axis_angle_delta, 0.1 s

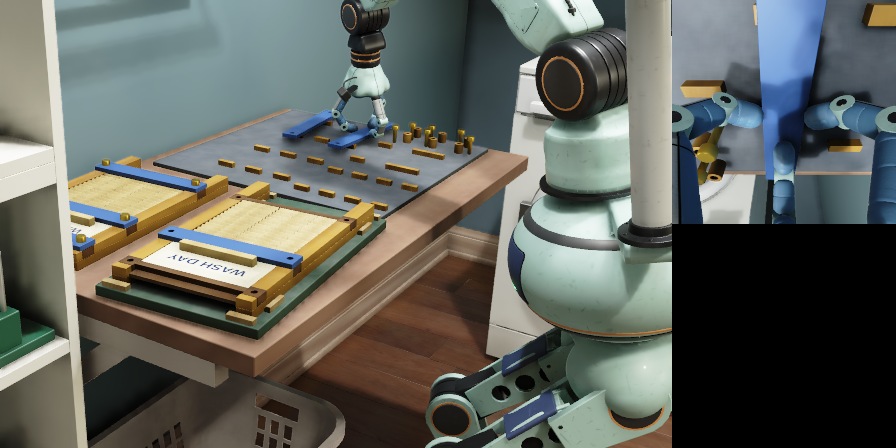R 334 -450 23, -5 -13 -99, 62 -78 7, 33, tips 0 -26 133, 22 14 133, -19 11 131. Base. Camera 148 1351 550, 12 -92 -38, -99 -15 4

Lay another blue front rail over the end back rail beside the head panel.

position: 0.0 0.0 0.4; gripper: 1.9; thumb: 0.0 0.2 -0.1; index: -0.3 -0.3 -0.2; middle: -0.1 0.0 0.0
base: 0.0 0.0 0.0
